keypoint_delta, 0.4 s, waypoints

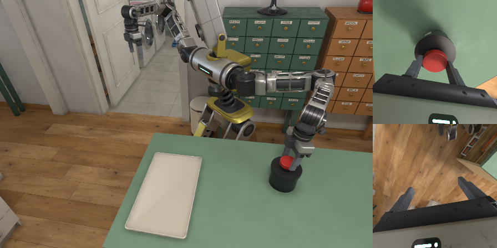R -292 508 1283, 0 100 0, 55 0 -83, 110. L 353 691 639, -14 99 0, 8 1 -100, 58. Base. Camera 816, -3 62 79, 100 4 0

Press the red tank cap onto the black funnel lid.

R500500500 L504503501492498509493499486 B500500500
